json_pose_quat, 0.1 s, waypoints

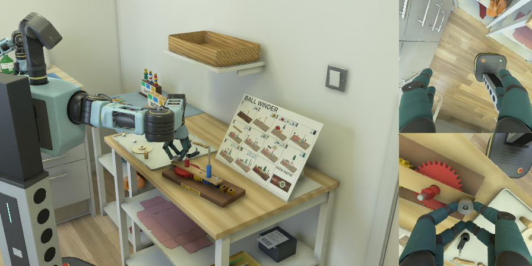R 328 -401 873, 0 0 -100, -15 99 0, 22, tips 19 -19 131, 19 20 131, -19 6 126, -19 -6 126. L 301 369 1047, 0 0 -100, 0 -100 0, 112, tips 19 66 131, 19 -66 131, -19 -66 131, -19 66 131. Base. Camera -960 -1182 1620, 81 43 -40, 47 -88 0
{"right": {"position": [0.328, -0.401, 0.873], "rotation": [0.002, -0.075, 0.997, -0.002], "gripper": 0.022, "thumb": [0.019, -0.019, 0.131], "index": [0.019, 0.020, 0.131], "middle": [-0.019, 0.006, 0.126], "ring": [-0.019, -0.006, 0.126]}, "left": {"position": [0.301, 0.369, 1.047], "rotation": [0.000, -1.000, 0.000, 0.000], "gripper": 0.112, "thumb": [0.019, 0.066, 0.131], "index": [0.019, -0.066, 0.131], "middle": [-0.019, -0.066, 0.131], "ring": [-0.019, 0.066, 0.131]}, "base": [0.000, 0.000, 0.000]}

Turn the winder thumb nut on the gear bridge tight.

{"right": {"position": [0.325, -0.415, 0.873], "rotation": [0.001, 0.336, 0.942, -0.002], "gripper": 0.007, "thumb": [0.018, -0.006, 0.127], "index": [0.018, 0.000, 0.124], "middle": [-0.019, 0.003, 0.125], "ring": [-0.019, -0.003, 0.125]}, "left": {"position": [0.302, 0.370, 1.046]}}
